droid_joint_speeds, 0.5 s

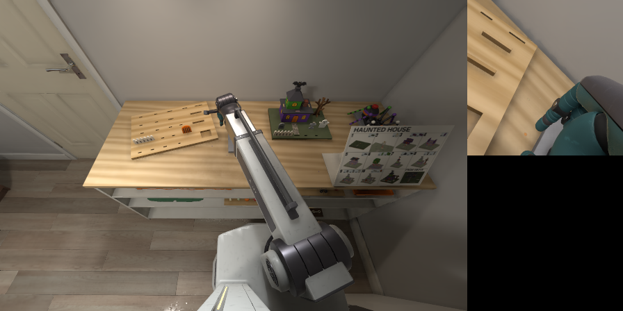R joints -20 88 97 -8 -54 15, 689 233 108, -4 0 -100, 99 14 -4, 7, tips 21 27 122, 21 69 123, 5 29 74, -8 26 70, -18 29 63. Torso joints 613. Base. Head 0 57. Camera 24 172 799, 54 0 -84, 0 -100 0

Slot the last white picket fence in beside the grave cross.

[-0.39, 0.00, 0.091, -0.30, -0.08, 0.36, 0.92, 0.000, 0.000, 0.000, 0.000, 0.000, 0.000, 0.000, 0.000, 0.000, 0.000, 0.000, 0.000, 0.000, 0.000, 0.000, 0.000, 0.000, 0.000, 0.000, 0.00, 0.00]
